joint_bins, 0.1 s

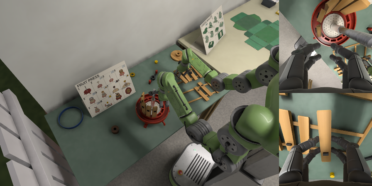R joints 17 25 4 65 144 111 53, 566 -349 21, 6 -3 -100, 27 96 -1, 25, tips 18 -21 146, 18 20 147, -18 21 146, -18 -20 146. L joints -17 -13 72 58 69 -153 -143, 480 51 202, 1 -9 -100, 68 -73 7, 26, tips 19 21 147, 18 -21 147, -18 -20 147, -18 20 147. Torso joints 780. Base. Camera 200 627 1220, 36 -43 -83, -77 -63 0

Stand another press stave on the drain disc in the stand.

123 100 136 163 131 121 122 20 128 128 128 128 128 128 128 128 128 128 128 128 129 150 122 105 139 135 134 53 128 128 128 128 128 128 128 128 128 128 128 128 128 128 128 128
